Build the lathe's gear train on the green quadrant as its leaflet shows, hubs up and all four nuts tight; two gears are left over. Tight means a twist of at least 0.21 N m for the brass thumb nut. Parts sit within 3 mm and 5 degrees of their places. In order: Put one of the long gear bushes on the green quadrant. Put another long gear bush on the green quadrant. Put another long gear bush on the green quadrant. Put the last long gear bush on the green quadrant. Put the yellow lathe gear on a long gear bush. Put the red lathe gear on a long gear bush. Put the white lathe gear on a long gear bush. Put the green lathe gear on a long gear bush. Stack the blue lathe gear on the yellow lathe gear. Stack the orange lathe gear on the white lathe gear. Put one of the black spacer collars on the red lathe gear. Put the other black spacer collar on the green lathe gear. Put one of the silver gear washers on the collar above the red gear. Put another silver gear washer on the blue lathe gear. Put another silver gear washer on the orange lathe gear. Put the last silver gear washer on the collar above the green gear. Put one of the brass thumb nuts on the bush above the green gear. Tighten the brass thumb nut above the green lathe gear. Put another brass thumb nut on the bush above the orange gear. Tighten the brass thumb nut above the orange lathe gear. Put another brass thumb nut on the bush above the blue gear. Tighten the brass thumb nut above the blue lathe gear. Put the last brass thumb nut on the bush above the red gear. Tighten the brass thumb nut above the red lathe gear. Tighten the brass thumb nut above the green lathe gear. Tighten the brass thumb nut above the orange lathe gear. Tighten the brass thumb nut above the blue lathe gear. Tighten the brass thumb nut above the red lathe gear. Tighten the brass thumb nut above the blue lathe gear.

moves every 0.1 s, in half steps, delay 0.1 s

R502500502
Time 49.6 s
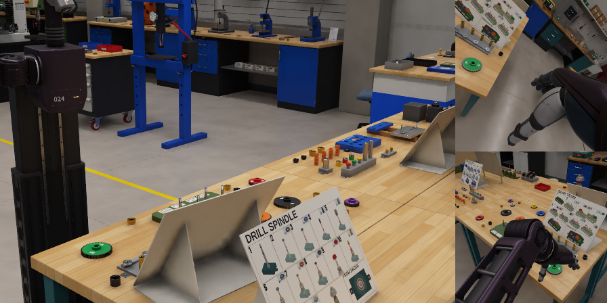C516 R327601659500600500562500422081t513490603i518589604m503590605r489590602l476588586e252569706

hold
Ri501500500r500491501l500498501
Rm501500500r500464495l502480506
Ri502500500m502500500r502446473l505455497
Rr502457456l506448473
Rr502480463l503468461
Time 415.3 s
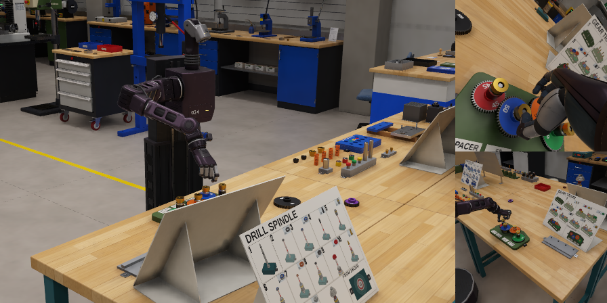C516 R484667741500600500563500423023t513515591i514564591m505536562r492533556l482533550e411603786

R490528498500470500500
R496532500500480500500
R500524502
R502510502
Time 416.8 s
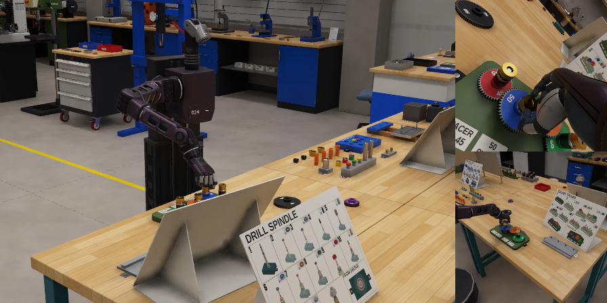C516 R482673740500600500577500436014t514521591i514558592m505536562r492533556l482533550e409606786

Rt501516493i503482491m500500497
Rt502516493r500500497
R500502504500508500500t502519492i504481490m500500497l501500498
R500506504500522500500r500500498e506496498
R500506504500534500500m500500497r500500498l501500498
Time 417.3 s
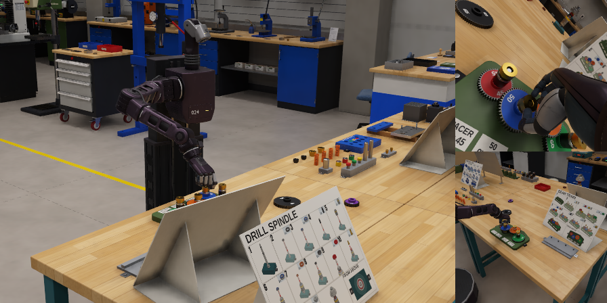C516 R482673740500600500576500435013t513521590i514557591m505537559r492533553l482533548e409606786

R500506504500536500500r500500498l500500498
R500506502500534500500
R498506502500534500500t507518492m500500498r500500498l500500498
R498506502500532500500
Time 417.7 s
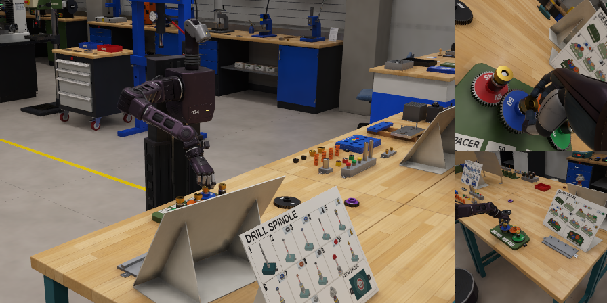C516 R482673741500600500559500419012t509522590i515557592m505537556r492533551l482533545e411606786

R496506502500530502500
R496506502500524502500t511518492m500501498r500501498l500501499
R496506502500516500500
R500498502500496500500
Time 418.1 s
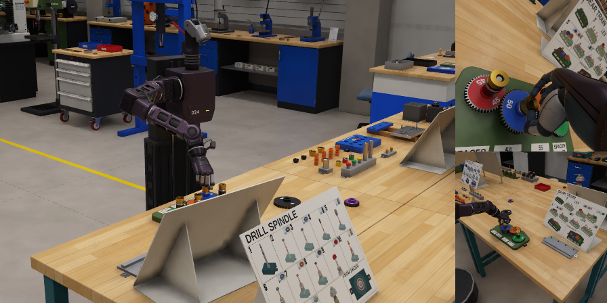C516 R483673741500600499543500410012t507522590i515557592m505537554r492533549l482533544e413606785

hold
Rt512519491r500501499l500501499
hold
hold
R500496502t508512495i501487494
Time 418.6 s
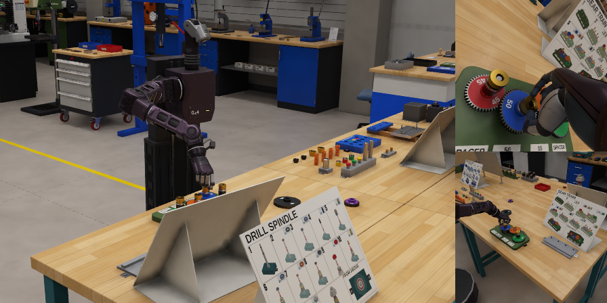C516 R482673740500600500546500411013t508522590i515557592m505538553r492535547l482535542e412606785

R500494502t501502499i500498499
Rt500498500i500502500
Rt498496500i500504500
Rt499493500i500508500m500500501r500500501l500499501
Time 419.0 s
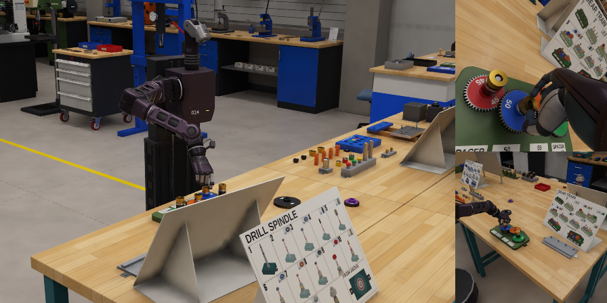C516 R482673740500600500545500411014t508521590i515557592m505538553r492535547l482535542e412606785

Rt502495500i499506500m500499505r500499503l500499503
Rt504497500m500500505r499501504l501498504
R500490504t504492502i498509503m500500505r500499505l500499505
R500476504t502488509i498516512m500500505l500499503
